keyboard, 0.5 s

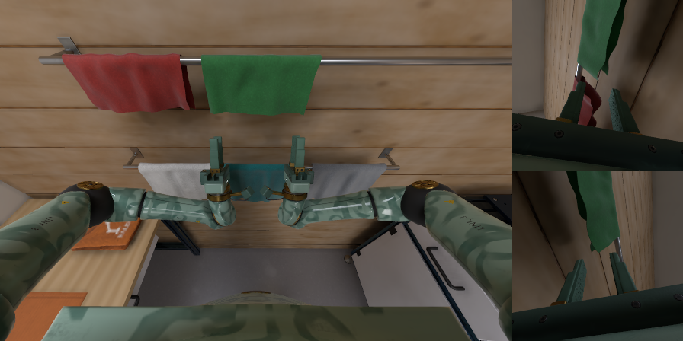R 108 280 345, 0 -84 54, 1 -54 -84, 35. L -102 281 343, 1 -85 53, 0 53 85, 35. Base. Head 0 49. Camera 1534, 0 75 66, 100 0 0

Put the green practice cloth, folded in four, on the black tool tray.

R> a2 r37 w20 i4 L> d1 r39 w19 i3
